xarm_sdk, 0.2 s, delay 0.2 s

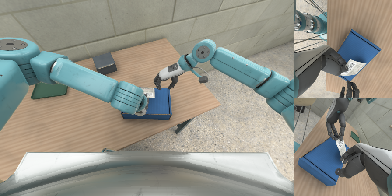R 441 -84 141, 0 2 -100, 2 100 2, 30, tips 15 24 125, 21 69 125, 5 69 125. L 377 9 152, 82 -29 -49, 51 -2 86, 0, tips 15 -41 123, 21 -50 125, 4 -50 125. Base. Head 0 60. Camera 119 0 594, 50 0 -87, 0 -100 0
right.set_servo_cartesian([440.5, -84.5, 140.6, 178.7, -0.2, 178.9])
right.set_gripper_position(267)
right.move_thumb(15.1, 24.2, 124.6)
right.move_index(21.0, 69.2, 125.5)
right.move_middle(4.5, 69.5, 125.3)
left.set_servo_cartesian([377.1, 9.0, 151.6, 119.7, 7.5, 74.6])
left.set_gripper_position(0)
left.move_thumb(15.4, -41.0, 123.5)
left.move_index(20.6, -50.1, 125.0)
left.move_middle(4.1, -50.3, 125.0)
base.move(0.0, 0.0, 0.0)
head.move(0.0, 60.0)

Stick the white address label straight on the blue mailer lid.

right.set_servo_cartesian([432.8, -42.3, 127.9, 178.7, -0.2, 178.9])
right.set_gripper_position(264)
right.move_thumb(15.1, 25.1, 124.1)
right.move_index(21.0, 68.3, 125.0)
right.move_middle(4.5, 69.4, 125.4)
left.set_servo_cartesian([363.0, 9.7, 123.0, 122.3, 8.2, 74.8])
left.move_thumb(19.4, -69.3, 108.7)
left.move_index(19.0, -30.1, 114.8)
left.move_middle(4.9, -39.9, 119.0)
head.move(-0.1, 60.0)
